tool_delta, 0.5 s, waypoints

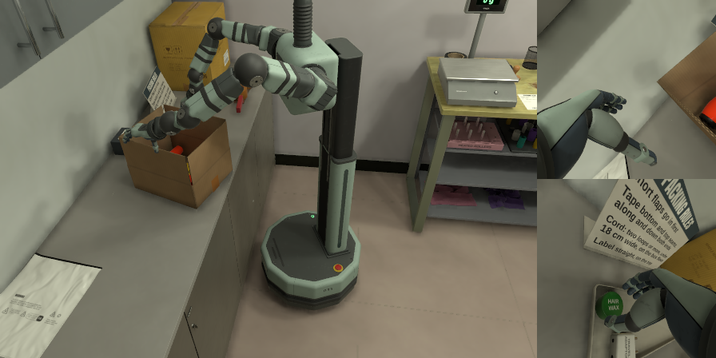R -447 1049 1771, 0 100 0, -70 0 71, 51, tips 13 8 105, 18 72 106, 3 72 105, -10 73 102. L -452 766 1113, -30 93 23, 88 36 -30, 81, tips 12 11 103, 18 -90 104, 3 -89 105, -11 -90 102. Base. Camera 1895, -3 64 76, 100 4 0

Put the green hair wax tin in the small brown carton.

R500499518500500500503t500498500i500501500m500501500r500500500 L501500500t500500500i500500500r500500500
